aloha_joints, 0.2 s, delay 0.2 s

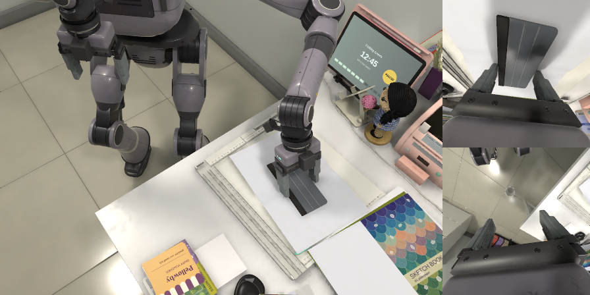R joints 109 -3 -86 75 -72 97 -100, 399 62 1011, 0 0 -100, 0 100 0, 94. L joints 48 72 -56 89 62 -71 54, 473 523 780, 27 20 -94, -59 81 1, 75. Torso joints 300. Camera 947 399 1601, -56 -8 -83, -14 99 0
[0.830, 1.265, -0.979, 1.557, 1.086, -1.237, 0.937, 0.80, 1.899, -0.054, -1.503, 1.308, -1.265, 1.700, -1.747, 1.00, 0.300]

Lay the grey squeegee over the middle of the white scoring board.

[0.829, 1.264, -0.979, 1.558, 1.083, -1.238, 0.940, 1.00, 1.899, -0.054, -1.503, 1.308, -1.265, 1.700, -1.748, 1.00, 0.300]
